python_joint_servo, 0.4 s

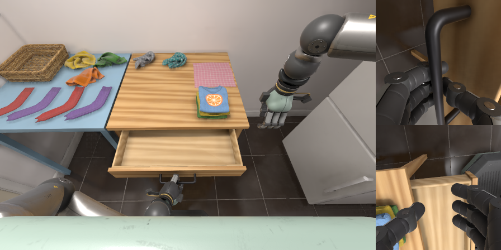R joints 121 51 -122 113 -76 14 -31, 486 -294 978, 0 0 -100, -100 1 0, 34, tips 0 -26 145, 23 25 147, 0 25 146, -23 25 147. L joints 30 30 -121 119 82 -60 -155, 322 48 718, 63 -20 -75, 74 -12 66, 0, tips 0 8 142, 23 2 143, 0 -2 147, -23 -2 146. Torso joints 727. Base. Head 0 54. Camera 130 -2 1443, 58 0 -82, 0 -100 0
right.servo_j([2.104, 0.895, -2.130, 1.981, -1.325, 0.245, -0.534])
right.gripper.move(0.034)
right.move_thumb(0.000, -0.026, 0.145)
right.move_index(0.023, 0.025, 0.147)
right.move_middle(0.000, 0.025, 0.146)
right.move_ring(-0.023, 0.025, 0.147)
left.servo_j([0.527, 0.529, -2.112, 2.076, 1.439, -1.052, -2.701])
left.gripper.move(0.000)
left.move_thumb(0.000, 0.008, 0.142)
left.move_index(0.023, 0.002, 0.143)
left.move_middle(0.000, -0.002, 0.147)
left.move_ring(-0.023, -0.002, 0.146)
torso.move(0.727)
base.move(0.000, 0.000, 0.000)
head.move(0.001, 0.950)

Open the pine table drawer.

right.servo_j([2.103, 0.896, -2.130, 1.985, -1.324, 0.242, -0.531])
right.move_thumb(0.000, -0.027, 0.145)
right.move_index(0.023, 0.026, 0.147)
right.move_middle(0.000, 0.026, 0.147)
right.move_ring(-0.023, 0.026, 0.147)
left.servo_j([0.439, 0.539, -2.059, 2.098, 1.479, -1.013, -2.801])
left.move_thumb(0.000, -0.015, 0.129)
left.move_index(0.023, 0.009, 0.139)
left.move_middle(0.000, 0.014, 0.138)
left.move_ring(-0.023, 0.012, 0.139)
torso.move(0.728)
head.move(0.003, 0.950)
